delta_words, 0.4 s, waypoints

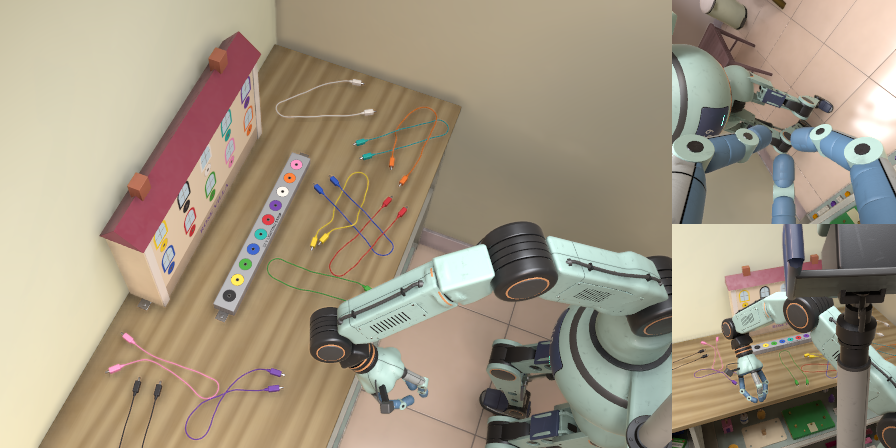R 212 1442 449, 66 73 -17, -70 69 19, 18, tips 0 -20 145, 13 7 145, -13 7 145. Base. Camera 2420, 4 87 49, 100 -4 0

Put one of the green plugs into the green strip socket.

R right 0 tipaway 0 open 7t500499501i504502502m496502502 B511490495
